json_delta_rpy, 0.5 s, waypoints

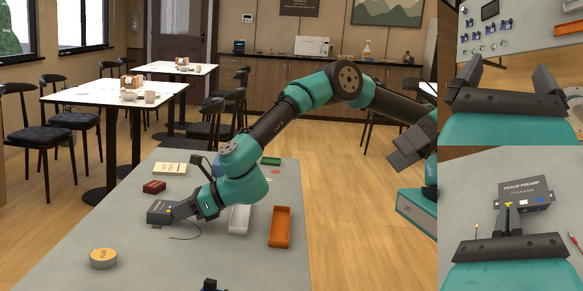R 866 -6 33, 84 -25 -48, -29 -96 -1, 4. L 487 306 271, 82 -1 -57, -37 -77 -52, 94. Camera 972 1107 499, -17 -95 -25, -99 16 5

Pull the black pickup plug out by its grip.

{"right": {"position": {"x": -18.4, "y": 5.6, "z": -0.4}, "rotation": {"roll": 0.0, "pitch": 0.3, "yaw": -0.1}, "grip": 0.00}, "left": {"position": {"x": -0.2, "y": 0.0, "z": 0.1}}}
